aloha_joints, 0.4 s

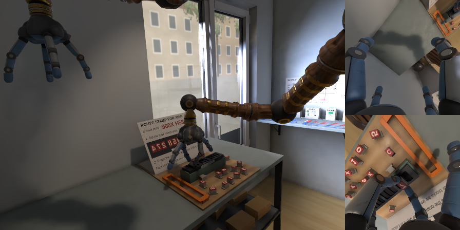R joints 44 49 -83 101 51 -103 50, 648 -160 101, -1 0 -100, 100 -1 -1, 24, tips 0 -22 179, 139 0 163, 0 21 179, -139 0 162. L joints -31 108 84 80 -106 -98 40, 763 340 534, 0 0 -100, 0 -100 0, 195, tips 0 110 179, 110 0 179, 0 -110 179, -110 0 179. Torso joints 452. Base. Camera 43 412 483, 78 -60 -18, -62 -78 -8
[-0.549, 1.878, 1.473, 1.388, -1.856, -1.716, 0.695, 1.00, 0.000, 0.110, 0.179, 0.110, 0.000, 0.179, 0.000, -0.110, 0.179, -0.110, 0.000, 0.179, 0.770, 0.860, -1.442, 1.762, 0.883, -1.791, 0.874, 0.12, 0.000, -0.022, 0.179, 0.139, 0.000, 0.163, 0.000, 0.021, 0.179, -0.139, 0.000, 0.162, 0.452, 0.000, 0.000, 0.000]

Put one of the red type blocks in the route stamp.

[-0.548, 1.877, 1.473, 1.388, -1.855, -1.716, 0.695, 1.00, 0.000, 0.110, 0.179, 0.110, 0.000, 0.179, 0.000, -0.110, 0.179, -0.110, 0.000, 0.179, 0.771, 0.856, -1.445, 1.757, 0.878, -1.784, 0.869, 0.10, 0.000, -0.020, 0.178, 0.139, 0.000, 0.163, 0.000, 0.020, 0.178, -0.139, 0.000, 0.163, 0.452, 0.000, 0.000, 0.000]
